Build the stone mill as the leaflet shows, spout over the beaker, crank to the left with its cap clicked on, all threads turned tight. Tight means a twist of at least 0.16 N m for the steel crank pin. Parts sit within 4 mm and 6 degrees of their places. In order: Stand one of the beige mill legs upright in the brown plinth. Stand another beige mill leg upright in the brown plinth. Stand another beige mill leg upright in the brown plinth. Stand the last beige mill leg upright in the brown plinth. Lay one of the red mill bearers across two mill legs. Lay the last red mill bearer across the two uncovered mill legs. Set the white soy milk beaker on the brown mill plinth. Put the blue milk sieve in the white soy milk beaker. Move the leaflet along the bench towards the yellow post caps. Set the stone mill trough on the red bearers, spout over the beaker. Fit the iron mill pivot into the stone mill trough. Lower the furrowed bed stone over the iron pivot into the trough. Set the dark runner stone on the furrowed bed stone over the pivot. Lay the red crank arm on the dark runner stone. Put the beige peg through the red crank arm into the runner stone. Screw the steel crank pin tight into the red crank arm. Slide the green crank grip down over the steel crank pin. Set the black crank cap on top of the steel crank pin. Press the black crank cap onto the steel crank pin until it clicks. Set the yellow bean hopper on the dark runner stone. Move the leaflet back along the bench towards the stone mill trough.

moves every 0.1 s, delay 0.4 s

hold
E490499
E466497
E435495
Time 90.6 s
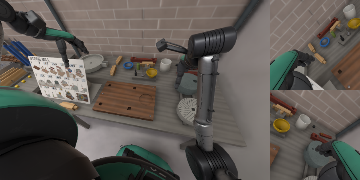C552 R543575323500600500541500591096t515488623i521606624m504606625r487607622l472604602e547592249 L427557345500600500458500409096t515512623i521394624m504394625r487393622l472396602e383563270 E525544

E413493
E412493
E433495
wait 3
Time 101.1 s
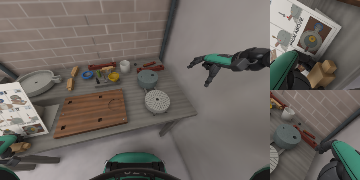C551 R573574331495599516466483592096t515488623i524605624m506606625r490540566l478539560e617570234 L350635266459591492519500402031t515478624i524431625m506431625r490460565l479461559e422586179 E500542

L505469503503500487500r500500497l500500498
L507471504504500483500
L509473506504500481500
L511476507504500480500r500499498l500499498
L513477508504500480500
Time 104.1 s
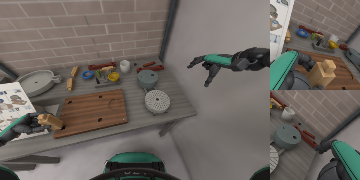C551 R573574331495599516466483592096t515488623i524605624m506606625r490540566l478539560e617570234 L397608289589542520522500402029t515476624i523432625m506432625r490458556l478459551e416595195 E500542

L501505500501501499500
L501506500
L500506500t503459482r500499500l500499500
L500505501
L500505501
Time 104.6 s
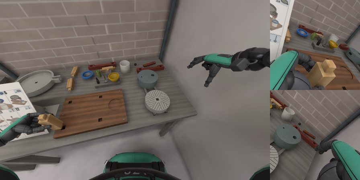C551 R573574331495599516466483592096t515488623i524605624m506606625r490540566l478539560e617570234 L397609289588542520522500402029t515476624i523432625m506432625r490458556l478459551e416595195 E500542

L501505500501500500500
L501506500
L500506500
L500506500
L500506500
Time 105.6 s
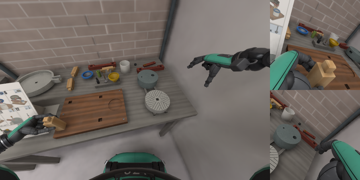C551 R573574331495599516466483592096t515488623i524605624m506606625r490540566l478539560e617570234 L398615289589541519521501402029t514476624i523432625m506432625r490457556l478458551e417596196 E500542

hold
R500500500 L500500500
hold
hold
hold
L500500500
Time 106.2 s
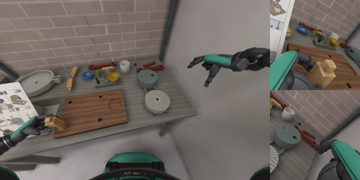C551 R573574331495599516466483592096t515488623i524605624m506606625r490540566l478539560e617570234 L398617289589541519521501402029t515476624i523432625m506432625r490457556l478458551e417596197 E500542

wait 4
Lt501476493i499513497m500512496
L500501500t500498500i500501500m500501500
Lt500501500i500499500m500499500
L500501500t500501500i500499500m500499500
Lt500501500i500498500m500498500
Lt500502500i500498500m500498500
Lt499508500i500492500m500492500r500501502l500501501
Lt499509500i500491500m500491500r500500504l501502505
Lt500506500i500494500m500494500r500501504l500502504
Lt500502500r500503504l501502506
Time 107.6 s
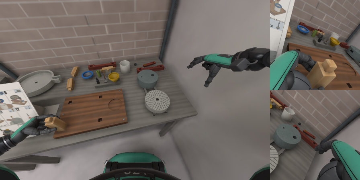C551 R573574331495599516466483592096t515488623i524605624m506606625r490540566l478539560e617570234 L398618289589541519521501402035t515479624i523429626m506429626r490457556l478458551e417596197 E500542

Lt500499500r500502504
Lt500499500r500501505l501501504
Li501500500
Lr500500502
Lr500500501
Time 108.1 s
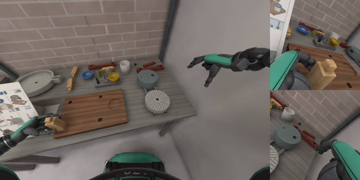C551 R573574331495599516466483592096t515488623i524605624m506606625r490540566l478539560e617570234 L398618289589541519521502402051t515487624i523421626m506421626r490459561l478461556e417596197 E500542

L499499500
L496497499
L489493497
L482488496
L476480496501501502500
L479472497502502506500
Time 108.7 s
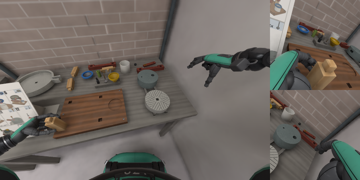C551 R573574331495599516466483592096t515488623i524605624m506606625r490540566l478539560e617570234 L398617289589541519521501402050t515486624i524421626m506421626r490460566l479461559e417596197 E500542

L489464501503504511500
L499462504504505513500
L504464505504505513500
L505469505504505512500
L505475504503504510500
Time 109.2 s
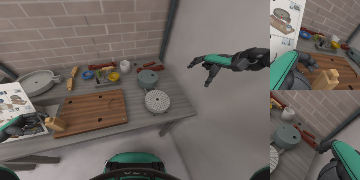C551 R573574331495599516466483592096t515488623i524605624m506606625r490540566l478539560e617570234 L389610288588544519519504402050t515486624i524421626m506421626r490460566l479461559e411594198 E500542

L503482503503503506500
L502491502501501503500
hold
L500500500500500500500
hold
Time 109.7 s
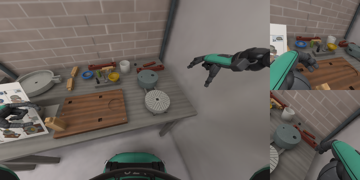C551 R573574331495599516466483592096t515488623i524605624m506606625r490540566l478539560e617570234 L390594290578561515509513401050t515486624i524421626m506421626r490460566l479461559e405590198 E500542

hold
B502506507
B506516520
B510530537
B513543551
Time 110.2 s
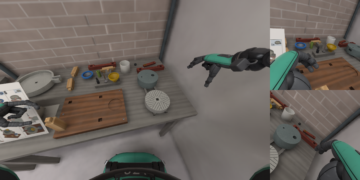C551 R573574331495599516466483592096t515488623i524605624m506606625r490540566l478539560e617570234 L390592290576563515508514401050t515486624i524421626m506421626r490460566l479461559e405590198 E500542

B516553563
B518560571
B518563576
B518564577
B517561574
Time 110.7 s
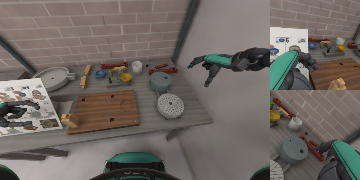C551 R573575331494599516466483592096t515488623i524605624m506606625r490540566l478539560e619570230 L390592290576563515508514401050t515486624i524421626m506421626r490460566l479461559e406590199 E500542

L500499499 B516555567
B513546556
B511535543
B507522528
hold
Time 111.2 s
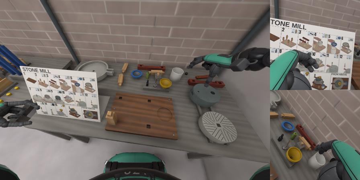C551 R573574331495599516466483592096t515488623i524605624m506606625r490540566l478539560e621569230 L390592290577563515508514401050t515486624i524421626m506421626r490460566l479461559e408590199 E500542

hold
hold
hold
hold
hold
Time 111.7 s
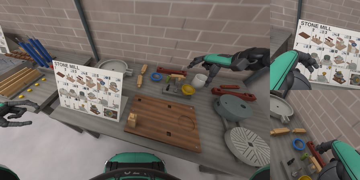C551 R574574331495599516465484592096t515488623i524605624m506606625r490540566l478539560e618569234 L390592290577562515508514401050t515486624i524421626m506421626r490460566l479461559e406590198 E500542

hold
hold
hold
hold
R497501502500499500500i500498501 L500498501500500501500
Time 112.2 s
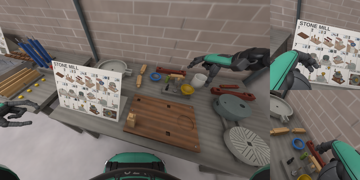C551 R573574331495599516466483592096t515488623i524605624m506606625r490540566l478539560e618570234 L390592290577563515508514401050t515486624i524421626m506421626r490460566l479461559e405590198 E500542

R485508509501495498500t500506501i500491501m500494500 L501486504502502505500
R472516518503490495500t500511501i500486501m500488500 L503473508503504511500
R463522525504486494500t500511501i500488500m500488500e492504529 L506464512505505515500
R459526528504484493500t500512500i500490499m500488500e484514533 L509462514505506516500
R458528529504482493500t500513500i500489500m500488500e477519535 L513461516505506516500
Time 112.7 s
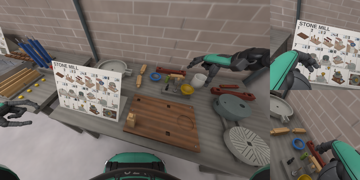C551 R573575331494599516465483592096t515488623i524605625m506606625r490540566l478539560e617570234 L390591291576563515508514401050t515486624i524421626m506421626r490460566l479461559e405590198 E500542

R458528529505482493500t500513500i500489500m500488500 L516463518505506516500
R459528529505482493500t500506500i500494500m500490500 L518466521505506516500
R459529529505482493500t500505500i500497500m500495500 L520469523505506516500
R459529529505482493500t500502500i500499500m500499500 L521473525506506516500
R459529528505482493500t501513499i500493500m500495499r500500498l501500498 L523478527506506516500
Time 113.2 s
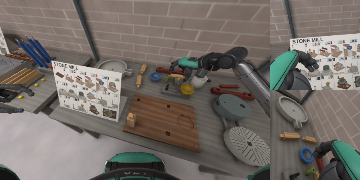C551 R556585343500598520443484580069t515504624i524587625m506589625r490540566l478539560e612573248 L393576296561578514495522403050t515486624i524421626m506421626r490460566l479461559e396585203 E500542

R459528528505482493500t500502500i500499500m500499500r500500499l501500500 L525484529506506516500
R459528529505482493500t500508499i500496499m500495499r500500499l500500499 L526490530505506516500
R459529529505482493500t499495500i500503500m500502500r500500501l500500501 L524498529505506515500
R460528529505482493500 L522504526505505514500
R461527527505482493500 L518507522505504512500
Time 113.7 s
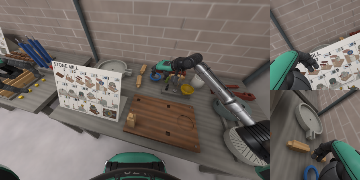C551 R534601359505596529417488555045t515517624i524577625m506579625r490540565l479539559e597579264 L403561310535592517476527407050t515486624i524421626m506421626r490460566l479461559e384576213 E500542

R464525525505484493500 L515508516504503509500
R469521520504486495500 L508505509502502505500
R476516516504489496500 L503502503
R485509509
R494504503501498499500
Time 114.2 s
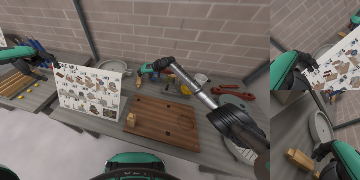C551 R514615373507592537403496526050t515514624i524579625m506580625r490540566l479539560e579579279 L413561323513597522461526412050t515486624i524421626m506421626r490460566l479461559e376563222 E500542

hold
hold
hold
R500511501500499500500
R501522501500498499500
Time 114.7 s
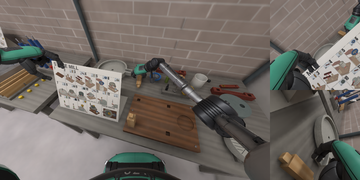C551 R506621379506591542401501514050t515514624i524579625m506580625r490540566l479539560e567576285 L415562325511597523459525412050t515486624i524421626m506421626r490460566l479461559e375561223 E500542

R501529500
R501527500
R500522500
R500517500
R501509500
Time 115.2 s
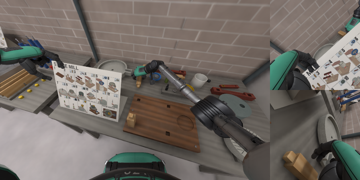C551 R506625379506591542401501512050t515514624i524579625m506580625r490540566l479539560e565576285 L415562325511597523459526412050t515486624i524421626m506421626r490460566l479461559e375561223 E500542

hold
hold
hold
Rt500504500i500497500m500498500
Rt500506500i500495500m500496500
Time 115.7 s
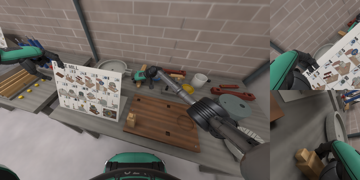C551 R507635380506591542401501512050t515514624i524579625m506580625r490540566l479539560e562578284 L415562325511597523459525412050t515486624i524421626m506421626r490460566l479461559e375561223 E500542

hold
Rt500504500i500495500m500496500
Rt500503500i500495500m500496500
Rt500503500i500495500m500496500
Rt500503500i500495500m500496500
Rt500503500i500495500m500496500
Rt500499501i500500499m500496501
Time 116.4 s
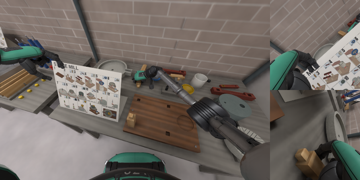C551 R507635380506591542401501512041t515519624i524574625m506576625r490540566l479539560e562578284 L415562325511597523459525412050t515486624i524421626m506421626r490460566l479461559e375561223 E500542

Rt500499500m500496500
Rt501508499i499495499m500498499
Rt503526493i499487497m500491496r500500498l500500498
Rt504540485i498480494m500484493r500500497l501500497
Rt505543482i497478493m499481492
